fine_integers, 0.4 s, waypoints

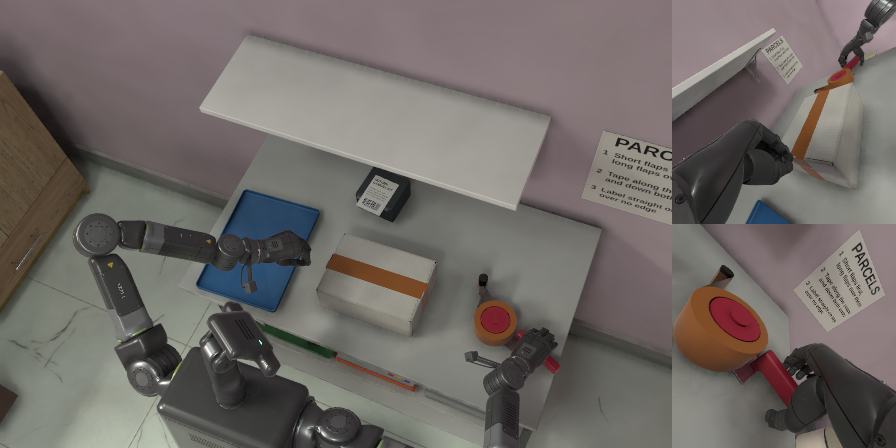R 475 -561 31, 25 -22 -94, 94 -17 29, 61, tips 15 9 124, 21 85 125, 4 85 125, -13 85 122, -28 88 110. L 465 47 172, 22 -26 -94, -61 71 -34, 0, tips 15 -44 124, 21 -55 125, 4 -50 125, -13 -51 122, -28 -53 110. Base. Camera -232 -532 1856, 42 28 -86, 37 -92 -11
47464,-56107,3104,21725,17758,701,6143,1517,853,12443,2092,8477,12514,387,8515,12535,-1250,8524,12158,-2789,8771,10973,46516,4691,17216,-10396,27958,-4916,0,1541,-4439,12432,2119,-5490,12535,365,-5023,12500,-1259,-5071,12170,-2800,-5263,10967,0,0,0

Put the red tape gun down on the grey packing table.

47464,-56107,3304,21678,17754,538,6154,1520,823,12442,2093,8525,12534,382,8489,12531,-1258,8548,12160,-2785,8766,10976,46474,4777,17163,-10395,27959,-4914,92,1546,-4746,12264,2090,-5183,12425,379,-4823,12444,-1261,-5139,12173,-2795,-5259,10967,18,79,4
